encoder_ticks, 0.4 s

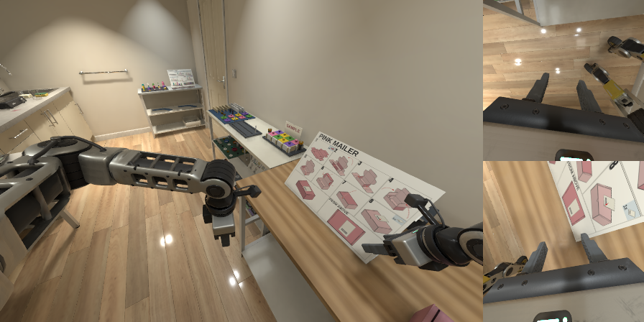R joints 8 51 -10 120 54 -79 -1, 432 -280 149, 44 22 -87, 52 -85 5, 66. L joints 80 41 -95 121 73 -86 15, 364 129 156, 8 3 -100, -91 -40 -8, 55. Torso joints 483. Base. Camera 126 21 574, 80 20 -57, 24 -97 0
2135,2632,1937,3415,2658,1149,2031,66,2962,2512,972,3426,2884,1073,2223,55,483,0,0,2048

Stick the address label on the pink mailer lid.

1790,2707,2252,3423,2730,1355,1787,66,2964,2512,972,3426,2886,1071,2223,55,482,0,0,2048
